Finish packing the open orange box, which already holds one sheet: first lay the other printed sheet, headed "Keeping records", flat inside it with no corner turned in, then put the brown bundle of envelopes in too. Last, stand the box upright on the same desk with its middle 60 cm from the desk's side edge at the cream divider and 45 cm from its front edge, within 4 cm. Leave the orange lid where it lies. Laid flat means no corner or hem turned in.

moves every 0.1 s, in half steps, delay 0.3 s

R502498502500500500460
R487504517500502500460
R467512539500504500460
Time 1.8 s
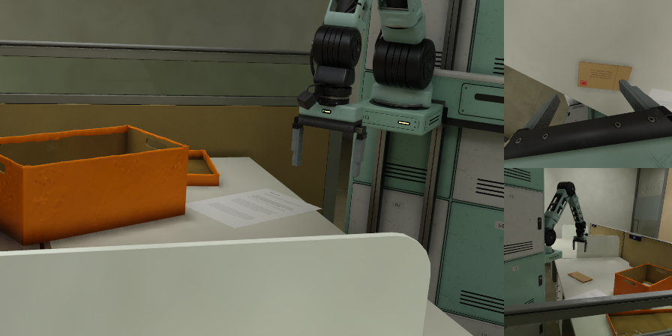C514 R544592610500600500411500545110e569468660

R445524566500508500500
R432530585500510500500
R427536602500512500460
R430536607500512500460
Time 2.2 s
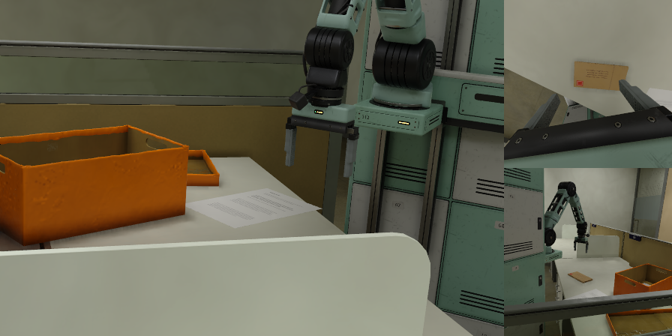C514 R539593615500600500412500547095e567468661

R436538615500512502476
R443538619500512502500
R451540622500512500500
R457540623500512500500
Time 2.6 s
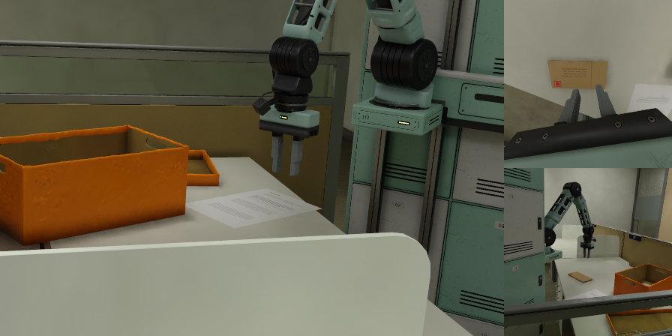C514 R524601635500600500416500554028e557469667

R467540627500512500500
R475540628500512502500
R484540632500512502500
R492540631500512500500
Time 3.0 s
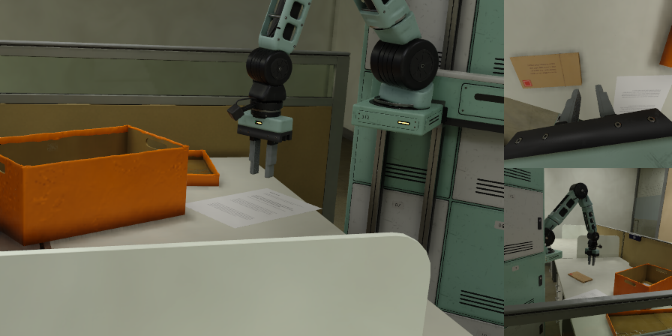C514 R514609659500600500421500561028e545472676

R498538633500512500500
R504538630500510500500
R512538631502510502500
R518540629502510502500
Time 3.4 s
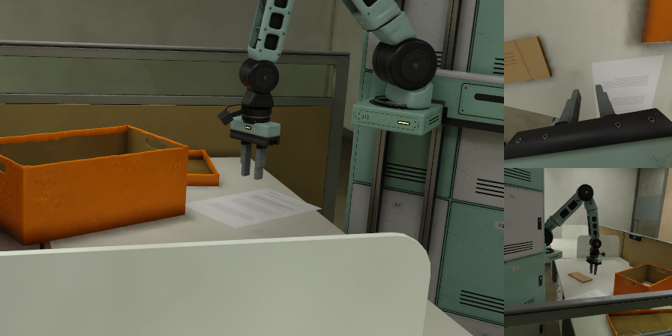C514 R511618685500600499426501567028e534476690

R521550617500510500500
R517566599500508500500
R513572567
R509568537
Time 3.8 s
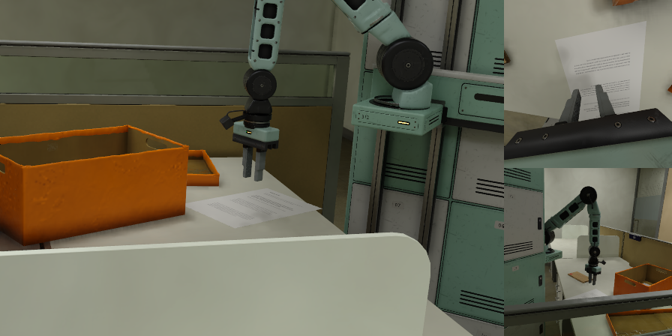C514 R512626711500600500431500572028e526482709

R505548516
R502522504
R502504500500502500500
hold
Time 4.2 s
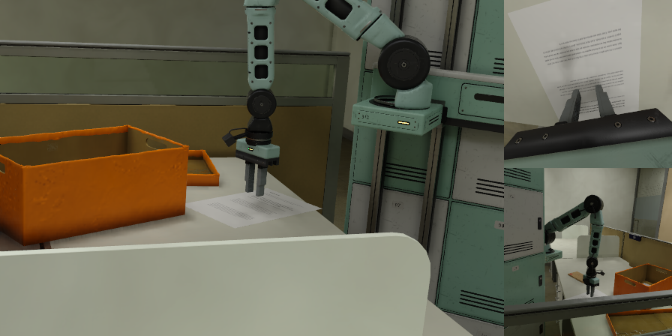C514 R514641724500600500433500574028e516497722

hold
hold
hold
R502496498
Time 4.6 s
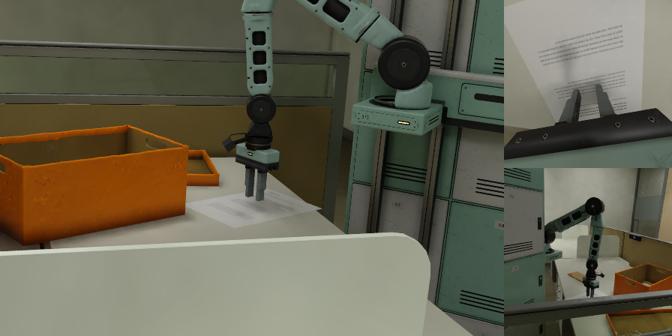C514 R514642724500600500433500575028e515498722

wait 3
R504500500
R504506500
R504514498
R504520498
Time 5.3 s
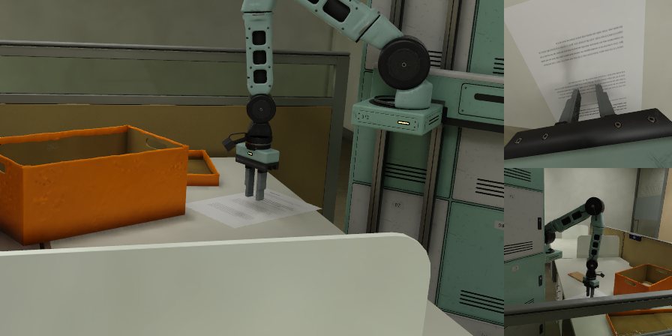C514 R514642724500600500433500575028e515498722

R504520498
R502514500
R502508500
R502504500
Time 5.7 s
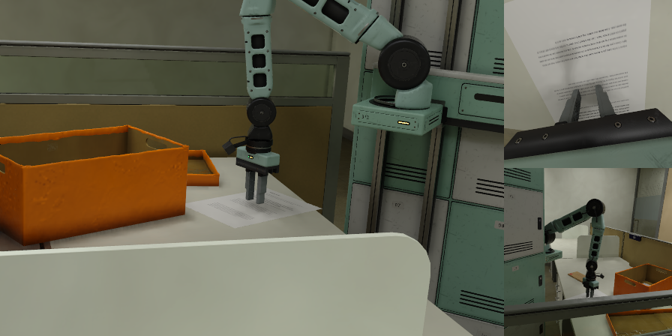C514 R515644723500600500433500574028e514500722

R502504500
R502504500
hold
R502502500
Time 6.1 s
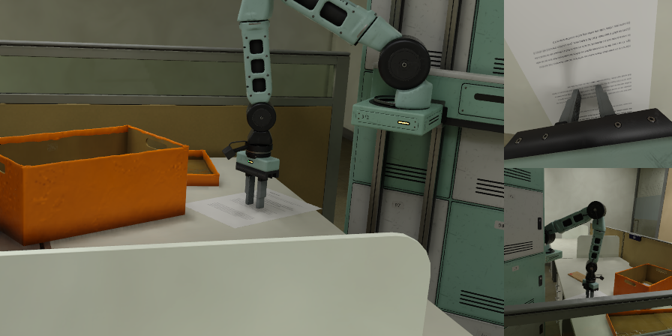C514 R515647723500600500433500574028e512503721

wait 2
R502502500500500500490
R502502500500500500490
R502504500500500500490
hold
R504502500500500500490
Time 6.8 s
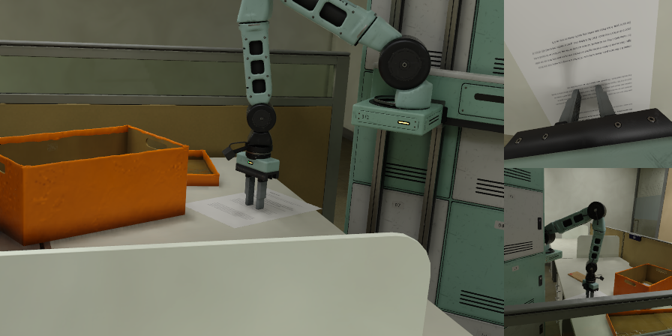C514 R515647723500600500433500574028e512503721

R504504500500500500490
R504504500500500500491
R504504500500500500495
hold
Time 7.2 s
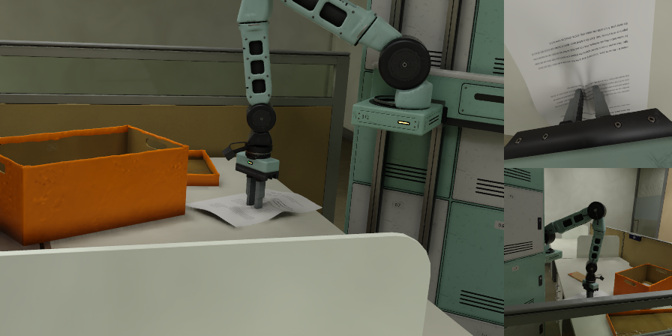C514 R515647723500600500433500574019e512503721

R502502500
hold
hold
R502504500
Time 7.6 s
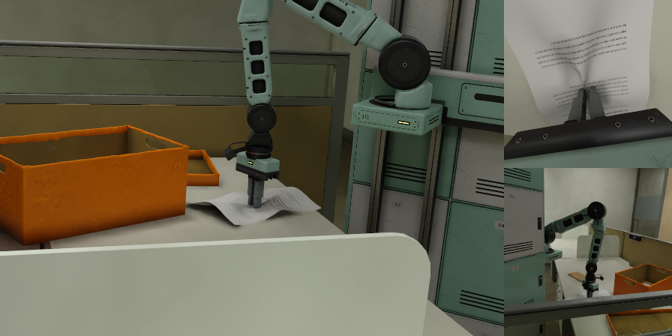C514 R515647723500600500433500574002e512503721

hold
hold
hold
hold
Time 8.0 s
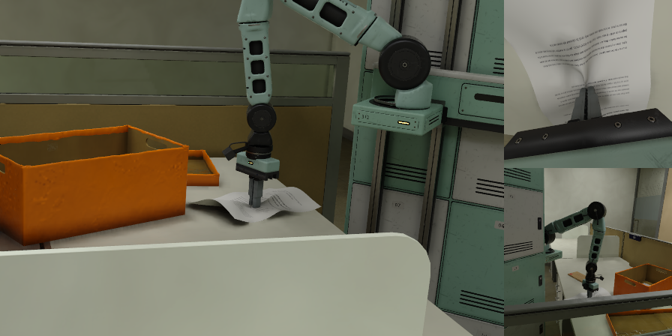C514 R515647723500600500433500574002e512503721

hold
hold
R502502502
hold
R502504500
R502504500
hold
hold
hold
hold
hold
R502502500
hold
R502504500
hold
hold
hold
hold
hold
hold
hold
R502502500
hold
R502504500
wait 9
R502502500
hold
hold
hold
R500476502
R496446502
R492416503
R492398503
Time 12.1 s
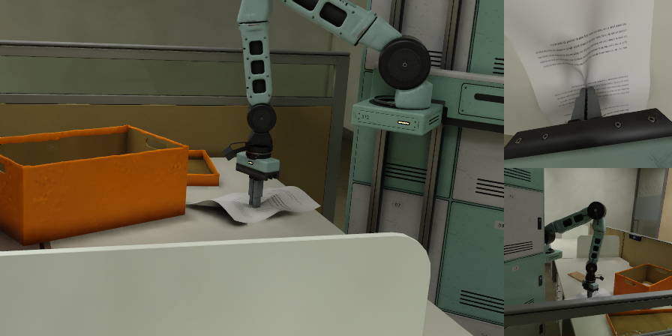C514 R515647723500600500433500574002e512503721

R492388503
R490382503
R490384503
R490382503
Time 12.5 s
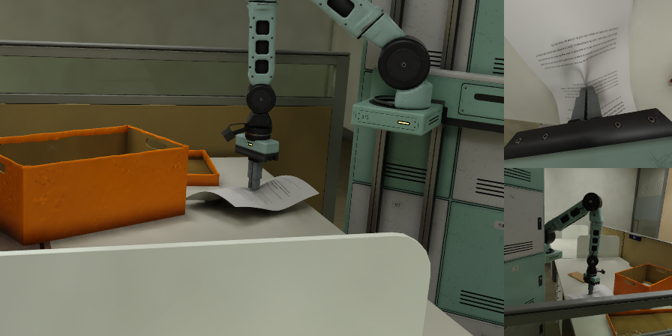C514 R513633724500600500433500575002e521489721

R490384503
R490382503
R486382501
R480386497
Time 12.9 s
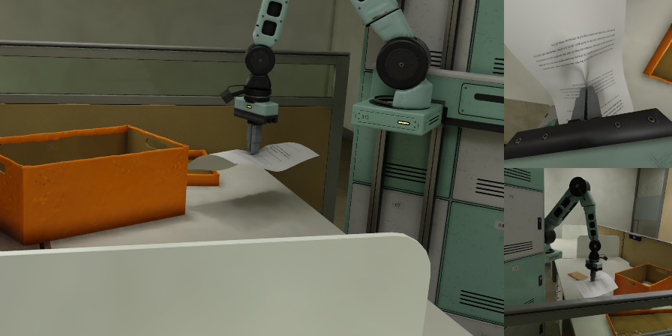C514 R511610724500600500433500575002e541471722

R457400489498500500500
R434420481498500502500
R409450469
R397478461498500502500
